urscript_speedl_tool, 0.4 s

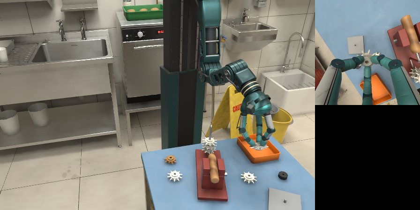R 316 539 684, 8 92 -39, -52 38 77, 20, tips 0 -18 152, 15 9 153, -17 10 153. Base. Camera 1591, -1 50 86, 100 2 0

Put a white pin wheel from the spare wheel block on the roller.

speedl(in_tool([0.058, 0.181, -0.136, -0.23, -0.01, 0.01]), a=5)
rq_move(246)
set_thumb([0.000, 0.000, 0.000])
set_index([0.000, 0.000, 0.000])
set_middle([0.000, 0.000, 0.000])
set_base([0.000, 0.000, 0.000])
